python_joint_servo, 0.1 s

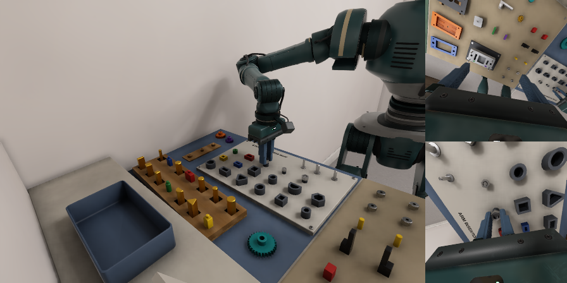R joints 33 73 -43 118 -107 89 146, 364 -348 39, 0 -1 -100, 96 -30 0, 18. L joints 107 22 -90 74 -77 100 -126, 524 98 270, 0 0 -100, 0 -100 0, 110. Torso joints 412. Base. Camera 959 -111 420, -72 -53 -44, -56 83 -8
right.servo_j([0.570, 1.274, -0.749, 2.068, -1.872, 1.555, 2.555])
right.gripper.move(0.018)
left.servo_j([1.864, 0.376, -1.575, 1.293, -1.335, 1.743, -2.204])
left.gripper.move(0.110)
torso.move(0.412)
base.move(0.000, 0.000, 0.000)

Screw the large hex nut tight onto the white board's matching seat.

right.servo_j([0.569, 1.271, -0.748, 2.066, -1.873, 1.558, 2.586])
right.gripper.move(0.029)
left.servo_j([1.864, 0.375, -1.575, 1.293, -1.335, 1.743, -2.204])
